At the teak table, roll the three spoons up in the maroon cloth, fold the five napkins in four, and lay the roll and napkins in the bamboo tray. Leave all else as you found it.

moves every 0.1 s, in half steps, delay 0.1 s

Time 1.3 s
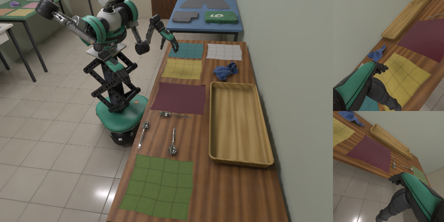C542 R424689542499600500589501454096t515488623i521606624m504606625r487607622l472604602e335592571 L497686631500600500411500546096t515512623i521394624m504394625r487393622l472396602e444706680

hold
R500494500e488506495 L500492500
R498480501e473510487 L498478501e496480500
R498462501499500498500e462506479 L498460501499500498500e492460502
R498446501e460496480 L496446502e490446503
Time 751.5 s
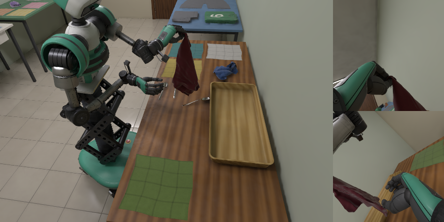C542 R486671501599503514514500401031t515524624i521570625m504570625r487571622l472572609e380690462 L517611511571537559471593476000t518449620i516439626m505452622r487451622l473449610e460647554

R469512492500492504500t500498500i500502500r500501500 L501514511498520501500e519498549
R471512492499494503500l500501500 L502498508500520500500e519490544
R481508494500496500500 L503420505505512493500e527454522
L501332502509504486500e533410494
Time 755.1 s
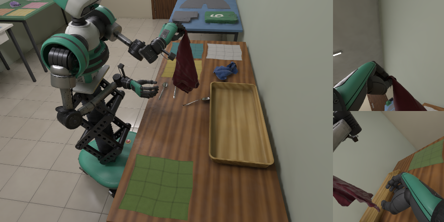C542 R479674500598505519520500402034t515522624i521572625m504572625r487572622l473574609e374687454 L516607510560537571476593472000t518449620i516439626m505452622r487451622l473449610e456644544

hold
hold
hold
hold
hold
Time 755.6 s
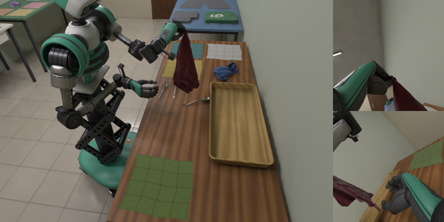C542 R479674500598505519520500402034t515522624i521572625m504572625r487572622l473574609e374687454 L516607510559537571476593472000t518449620i516439626m505452622r487451622l473449610e456644544

hold
hold
hold
hold
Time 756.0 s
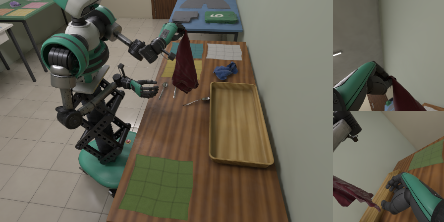C542 R479674500598505519520500402034t515522624i521572625m504572625r487572622l473574609e374687454 L516607510559537571476593472000t518449620i516439626m505452622r487451622l473449610e456644544

hold
hold
hold
R500500500
R503504501t500499500i500501500m500501500r500501500l500501500
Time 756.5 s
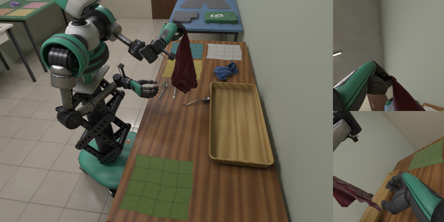C542 R479674500598505519520500402034t515522624i521572625m504572625r487572622l473574609e374687454 L516607510560537571476593472000t518449620i516439626m505452622r487451622l473449610e456644544

R508508503t500498500m500502500r500502500l500502500
R516514505499502503500i500501500
R523522509i500501500
R528530510499504503500t500499500i500501500m500501500l500501500
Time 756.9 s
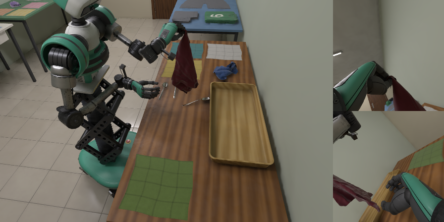C542 R482677500598506519519500402037t515520624i521573625m504573626r487574622l473576609e375688455 L516607510560537571476593472000t518449620i516439626m505452622r487451622l473449610e456644544

R533534512499504503500t500499500i500502500m500501500r500501500l500501500
R539534514499504503500l500501500
R543536514500504504500t500498500m500502500r500502500l500502500
R546536514i500501500m500501500
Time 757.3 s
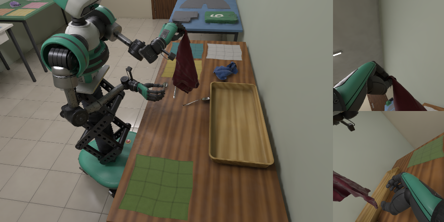C542 R489684503598507516516500401040t515520624i521575625m504574626r487575622l473577609e379689461 L516607510560537571476593472000t518449620i516439626m505452622r487451622l473449610e456644544

R546536514500502504500t500498500i500501500m500502500r500502500
R546532514499504503500
R545526513t500498500i500501500l500501500
R542518512499502503500t500499500i500501500e540500520
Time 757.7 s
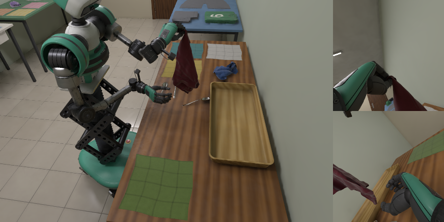C542 R498691505599509513513500401043t515518624i521576625m504576626r487577622l472578609e386690467 L516607510560537571476593472000t518449620i516439626m505452622r487451622l473449610e456644544

R541512510t501500500
R541506510t500501500
R544500506m500499500r500499500l500499500
R547498507t500505500i500498500m500498500
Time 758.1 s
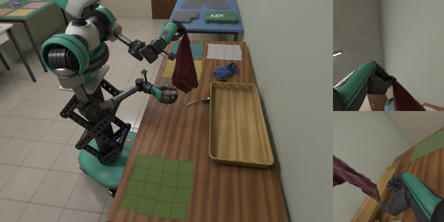C542 R507693507599510513513500401044t515517624i521576625m504576626r487577622l472579609e394690471 L516607510560537571476593472000t518449620i516439626m505452622r487451622l473449610e456644544

R548496506t500502500r500498500
R548496506t500504500l500498500 L500500500500498500500
R548496506t500508498i500495499m500497499r500498500l500498500
R543496505t500501500i500499500m500499500l500498500e540488511
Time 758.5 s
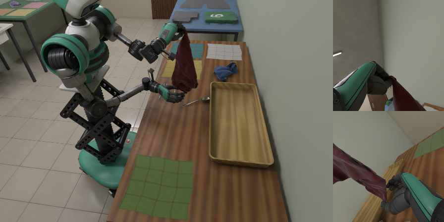C542 R517693508599510512513500401038t515521624i521574625m504575626r487575622l472577609e401688475 L516607511559537572476593472000t518449620i516439626m505452622r487451622l473449610e456644544

R537496506i500499500m500498500r500498500l500498500e541486501
R527498504e535488493
R519498501e524490494
Re512496496
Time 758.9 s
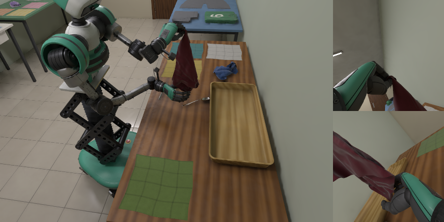C542 R524692509599510512513500401036t515522624i521573625m504572625r487573622l472575609e409686477 L516607510559537572476593471000t518449620i516439626m505452622r487451622l473449610e456644544

hold
hold
R500500500t500502500i500498500m500498500r500498500l500497500
Rt500503500i500499500m500499500
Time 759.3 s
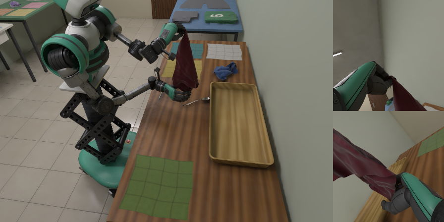C542 R524692509599510513513500401036t515522624i521573625m504572625r487573622l472575609e411685476 L516607510559537572476593471000t518449620i516439626m505452622r487451622l473449610e456644544

Rt501512498i500495499m500497499
Rt500501500i500500501m500499500
Rt500507498i500496499m500497499r500497500l500497500
Rt499497501i500500501m500499501l500498500
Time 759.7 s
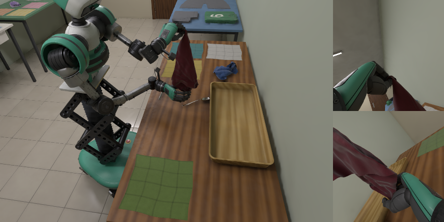C542 R524692509599510513513500401027t515528624i521570625m504570625r487571622l472572609e411685476 L516607510559537572476593471000t518449620i516439626m505452622r487451622l473449610e456644544

Rt500501500i500498500m499500500
Rt501509498i500495499m500498499
Rt500501501i500496500m500496500r500497500l500497500
Rt500502500i500498500m500498500
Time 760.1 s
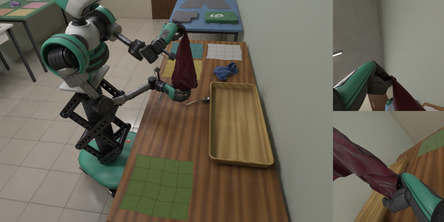C542 R524692509599510513513500401019t516532623i521566625m504568625r487568622l472570609e411685476 L516607510559537572476593471000t518449620i516439626m505452622r487451622l473449610e456644544

Rt500508498i500495499m500497500
Rt500499500i501500500m500500501
Rt500505499i500497500m500498500r500497500l501497500
Rt499495502i500501501
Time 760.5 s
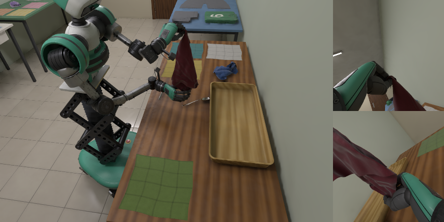C542 R524692509599510513513500401014t515535623i521563625m504566625r487565622l472567609e411685476 L516607510559537572476593471000t518449620i516439626m505452622r487451622l473449610e456644544

Rt500500501
Rt501510497i500494498m500496499l500499500
Rt500501500i500496500m500496500r500497500l500497500
Rt500499500i500499500m500500501
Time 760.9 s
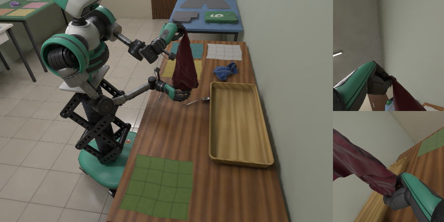C542 R524692509599510513513500401008t516538623i521560624m504562625r487563622l473564609e411685476 L516607510559537572476593471000t518449620i516439626m505452622r487451622l473449610e456644544

Rt500505499i500498500m500499500l500498500
Rt500497501i500501500
Rt501506498i500496499m500497499
Rt499494502i500501501m500499501
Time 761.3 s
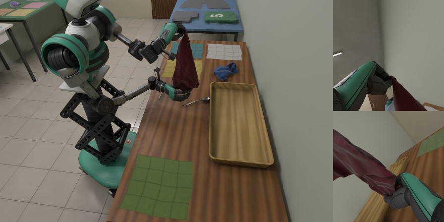C542 R524692509599510513513500401006t515539623i521559625m504561625r487560622l473562609e411685476 L516607510559537572476593471000t518449620i516439626m505452622r487451622l473449610e456644544

Rt500501500i500499500m501500500r500498500l500497500
Rt501509497i500496499m500498499
Rt500499501i500499500m500499500l500498500
Rt500506498i500497499m500497499
Rt499494502i500501501m500500501
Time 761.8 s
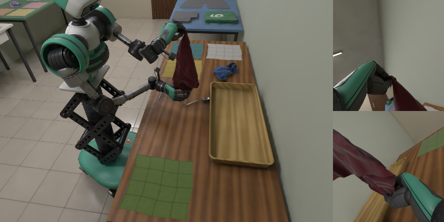C542 R524692509599510513513500401000t516542622i521556624m504559624r487558622l473559609e411685476 L516607510559537572476593471000t518449620i516439626m505452622r487451622l473449610e456644544

Rt500501500i500499500r500496500l500497500
Rt501509497i499495498m500498499
Rt500499501i499500500m500499500r500498500l500499500
Rt500504498i500498499m500498499r500498500l500498500
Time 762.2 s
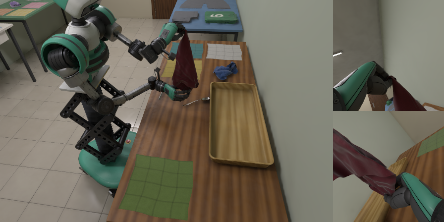C542 R524692509599510513513500401000t515542623i521555624m504558625r487555622l472557609e411685476 L516607510559537572476593471000t518449620i516439626m505452622r487451622l473449610e456644544

Rt502513495i500492498m500496499
Rt503523489i500487495m500493497r500498500l500497500
Rt503521490
Ri499487495r500498500
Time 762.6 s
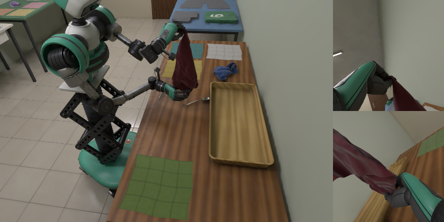C542 R524692509599510513513500401000t516545622i522555625m504554624r487553622l472555609e411685476 L516607510559537572476593471000t518449620i516439626m505452622r487451622l473449610e456644544

hold
Rt502520490l500499500
Rm500495498
hold
Ri498487494
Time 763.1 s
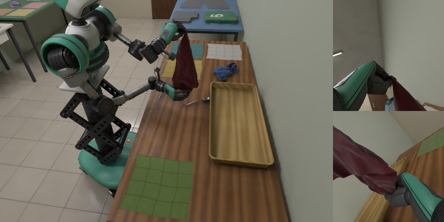C542 R524692509599510513513500401000t516545622i522555625m504553623r487551622l472553609e411685476 L516607510559537572476593471000t518449620i516439626m505452622r487451622l473449610e456644544

Ri498486494r500499500l500499500
hold
hold
hold
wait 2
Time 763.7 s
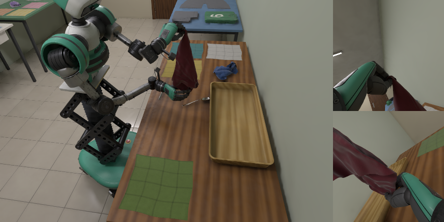C542 R524692509599510513513500401000t515545622i520555625m504553623r487550622l472552609e411685476 L516607510559537572476593471000t518449620i516439626m505452622r487451622l473449610e456644544

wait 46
R498498496498500501500 L500500504500502500500
R498496492496500500500 L500500509500504500500
R497492486491498500500 L503502514500506500500e510508524
R495490482488498502500 L503504519499508498500e515508533
R494486476484498504500 L504504525499510498500e521510545
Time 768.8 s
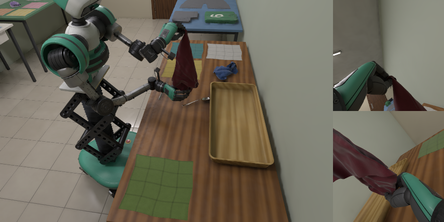C542 R524691508599511513513497401000t515545622i520555625m504553623r487550622l472552609e410685475 L516607512561537570475593472000t518449620i516439626m505452622r487451622l473449610e457645546

R493484470481496503500 L503508532500514500500e522514554
R490480464477496503500 L503508537500516500500e523514562
R489478463474496502500 L505508540500518500500e519514567
R490478460472496503500 L506512542500518500500e508528563
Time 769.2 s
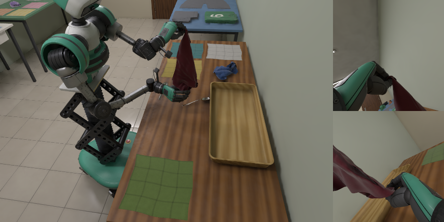C542 R523688502598515514516485402000t515545622i520555625m504553623r487550622l472552609e408686468 L517609518567537564473593474000t518449620i516439626m505452622r487451622l473449610e461648557

R491474457471494504500 L507512544500520500500e492544558
R488472456471494504500 L507514544498520501500e481556555
R488472456468494503500 L508512545500522500500e481548559
R489472458468496503500 L506512546500522500500e486538568
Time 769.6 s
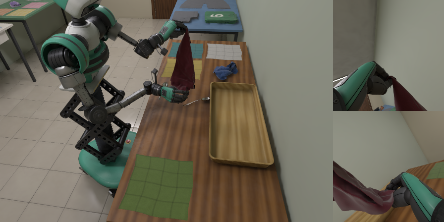C542 R521684494597521514520466408000t515545622i520555625m504553623r487550622l472552609e405685457 L519611526575538554469593478000t518449620i516439626m505452622r487451622l473449610e461655569

R489470458468496503500 L505514545500522500500e486528573
R489470463471494504500 L505516540500522500500e485524571
R489470463471494504500 L506514537500520500500
R490472467471496504500 L504514534500520500500
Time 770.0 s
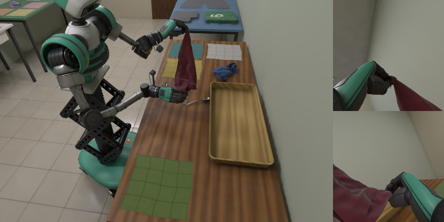C542 R518678486596526512525447419000t514545622i520555625m504553623r487550622l472552609e402682446 L520614534583538541466593483000t518449620i516439626m505452622r487451622l473449610e458662583

R491470471472496503500 L504514529499520498500
R492468475474496502500 L502516526500520500500
R492464477474494502500 L501518524500520500500
R492460480472494503500 L500520522500520500500
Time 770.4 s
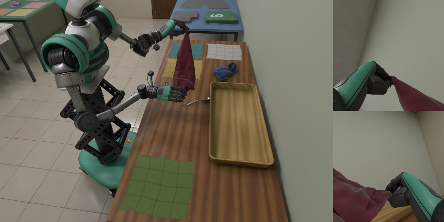C542 R517672480595531510529433431000t514545622i520554625m504553623r487550622l472552609e400679437 L521617539588538529464593488000t518449620i516439626m505452622r487451622l473449610e453665595

R491458478471496504500 L502524521500522500500
R491454478469496505500e497464452 L503526523501522502500
R491450478469494505500 L503528523501524502500
R490448481469494505500 L503528523499524503500
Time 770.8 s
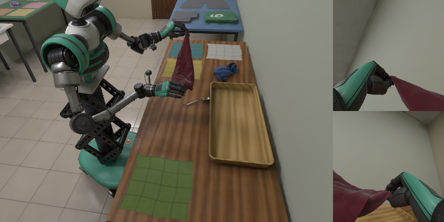C542 R515664475594535506533422447000t514545622i520554625m504553623r487550622l472552609e399673429 L522622543591538516462592494000t518449620i516439626m505452622r487451622l473449610e448666608

R490448481469494505500 L502530521499524503500
R490446481469494505500 L501530520499524503500
R491448482471494504500 L501530520501524502500
R490450485472496503500 L502528517501522502500
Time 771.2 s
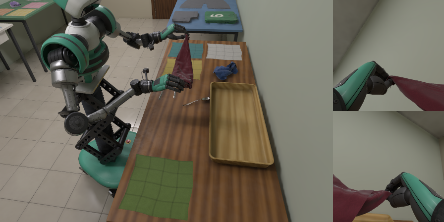C542 R513654471592539502538413467000t514545622i520554625m504553623r487550622l472552609e398665419 L522628547592540501460592500000t518449620i516439626m505453622r487451622l473449610e440663622

R492452484472496503500 L502528517499520503500
R493456486475496504500 L502526517499518503500
R493460486479496502500 L503524514499518503500
R493466490483496502500 L501518511501516502500
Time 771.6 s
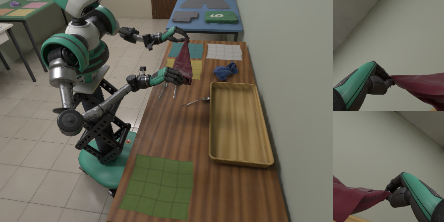C542 R511644468591541497540410485000t514545622i520554625m504553623r487550622l472552609e398656412 L523634550590541487459591506000t518449620i516439626m505453622r487451622l473449610e433658633

R494472492486496503500 L500516509501512502500
R497478495489498501500 L501512506501508502500
R498486496492500502500 L502506504
R499494498 L501502502500502500500
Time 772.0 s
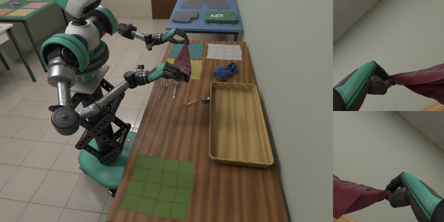C542 R510638466591542495542409496000t514545622i520554625m504553623r487550622l472552609e397650409 L523638552588542480459591510000t518449620i516439626m505453622r487451622l473449610e429654638

hold
hold
hold
L500500500
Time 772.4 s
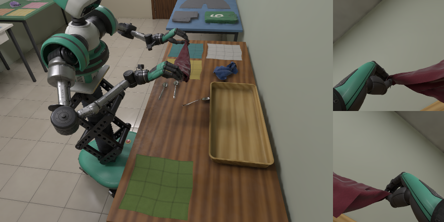C542 R510638466590543494542410497000t514545622i520554625m504553623r487550622l472552609e397649408 L523638552588542479459591510000t518449620i516439626m505453622r487451622l473449610e429653639

hold
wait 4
R499500498 L501500502
R500500496 L500500504
R499500494 L501500506
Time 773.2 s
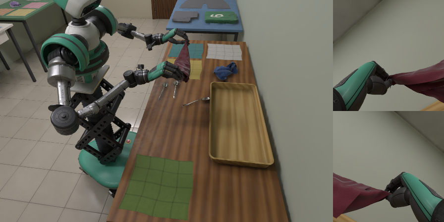C542 R510638466590543494542410497000t514545622i520554625m504553623r487550622l472552609e397649408 L523638552588542479459591510000t518449620i516439626m505453622r487451622l473449610e429654639

R498498492 L499498507
R497498490 L500498509
R499498489 L501498511
R499500489 L501500511
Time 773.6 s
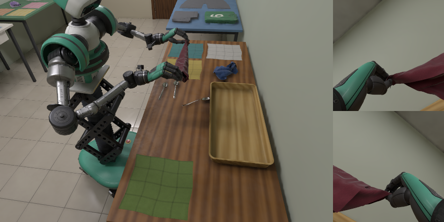C542 R509638465590543494542410497000t514545622i520554625m504553623r487550622l472552609e396648408 L523638553588542479459591510000t518449620i516439626m505453622r487451622l473449610e428652640

R499500489 L503500510
R498500492 L502500508
hold
R499500498 L499500503
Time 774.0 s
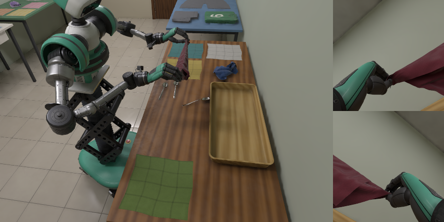C542 R509638463590543494542409497000t514545622i520554625m504553623r487550622l472552609e394647407 L524638555588542479459591510000t518449620i516439626m505453622r487451622l473449610e427651641

hold
hold
hold
hold
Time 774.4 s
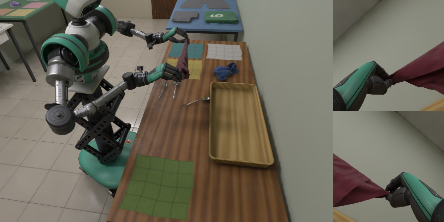C542 R509638462590543494542409497000t514545622i520554625m504553623r487550622l472552609e394646407 L524638555588542479459591510000t518449620i516439626m505453622r487451622l473449610e427651641

L500498500
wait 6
R499496503 L500502500
R500490504499502498500 L499506498500502500500
R501482511499506498500 L496512497501504502500
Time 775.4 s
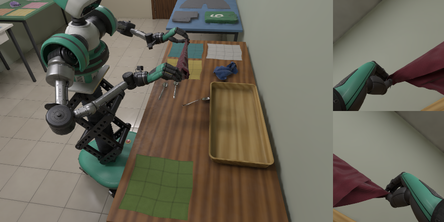C542 R509637463590543494542409497000t514545622i520554625m504553623r487550622l472552609e394647407 L524638555588542479459591510000t518449620i516439626m505453622r487451622l473449610e427651641

R503476514499508498500 L496518497502506504500
R503468519500510500500 L495522496500506504500
R502464521500514500500 L497526495500506504500
R502460526499516498500 L496530493501508506500
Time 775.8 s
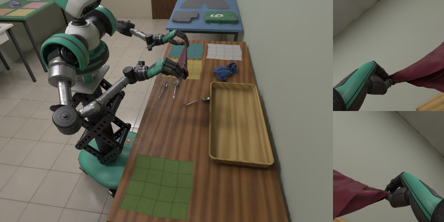C542 R510632465590542488541409495000t514545622i520554625m504553623r487550622l472552609e399649409 L523642554586545476457590512000t518449620i516439626m505453622r487451622l473449610e426650642

R504458529499516498500 L496532493503510505500
R504456529499518498500 L494534492503510505500
R505456531499518498500 L493534490501510506500
R505460531499520498500 L493536490501510506500
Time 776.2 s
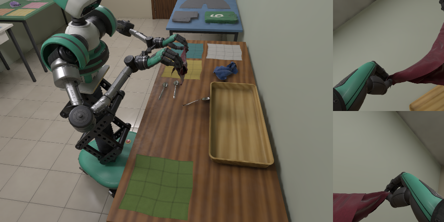C542 R510624470588541477539409490000t514545622i520554625m504553623r487550622l472552609e410655416 L522649553583548471455588516000t518449620i516439626m505453622r487451622l473449610e425650643

R505462531499520498500 L494536489501510506500
R505466531499518498500 L494534489504508507500
R505470531499518498500 L494532489504508507500
R505474531499518498500 L495530487503508505500
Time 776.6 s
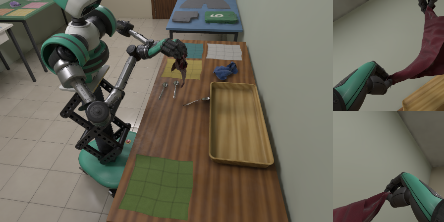C542 R511617476585539466537408486000t514545622i520554625m504553623r487550622l472552609e423658427 L520656550579552467452585520000t518449620i516439626m505453622r487451622l473449610e424651643

R503478532499518498500 L494532485503508505500
R505480536499520498500 L493534483503508505500
R505480540500522500500 L493534481503508505500
R504478543500524500500 L493536479503508505500
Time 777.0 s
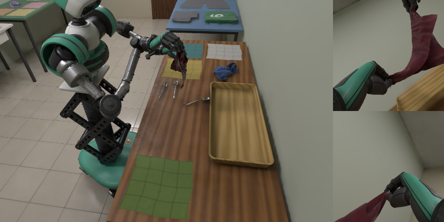C542 R512613482580538454533408481000t514545622i520555625m504553623r487550622l472552609e433658439 L519663547575556464450583525000t518449620i516439626m505453622r487451622l473449610e424652642

R505480545499524498500 L492536477503508505500
R505480545499524498500e536494583 L492536475503508505500
R505482545500524500500 L492536475504508507500
R504484543500524500500 L493536474504508507500
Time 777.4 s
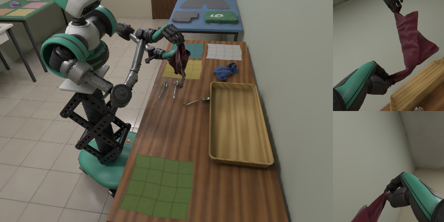C542 R513609490572538441529408476000t515545622i520555625m504553623r487550622l472552609e443656454 L518671542571559461448581529000t518449620i516439626m505453622r487451622l473449610e424656639

R505484540499522498500 L493534474503508505500
R504486538499520498500 L493532474503508505500
R502486535500518500500e524462546 L492530477503506505500
R502488530500516500500e523458535 L493526479503506505500
